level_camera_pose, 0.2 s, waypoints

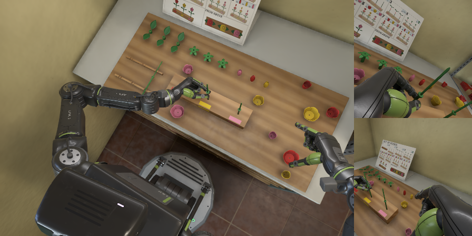R 246 740 76, -50 84 18, 21 -8 97, 72, tips 15 -12 123, 16 105 124, 6 44 74, -10 40 66, -22 39 60. L -7 896 294, 90 35 -26, -26 -5 -96, 0, tips 15 -38 125, 17 -54 126, 6 -44 70, -10 -41 62, -22 -40 56. Base. Camera 1017, -13 97 22, 99 14 0
R562685269450584518521492597072t500500500i500500500m500500500r500500500l500500500 L498724323590535474474495404000t500500500i500500500m500500500r500500500l500500500 B500500500

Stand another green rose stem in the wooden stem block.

R561685269450585518522492597071r500499500l501500500 L498729323590535474474495404000t501495498i501505498l501501501
